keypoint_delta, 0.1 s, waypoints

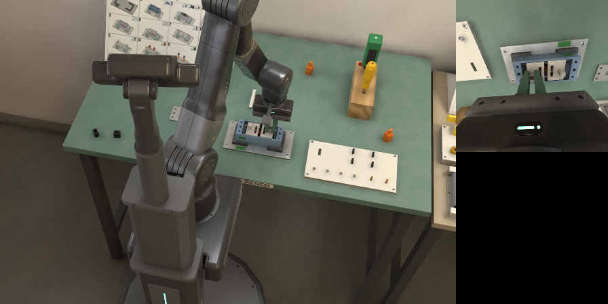R 153 1361 1100, 0 100 2, -98 0 21, 9. Base. Camera 1432, 1 80 60, 100 -2 0

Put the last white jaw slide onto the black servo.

R500502503491501498509501494 B500500500
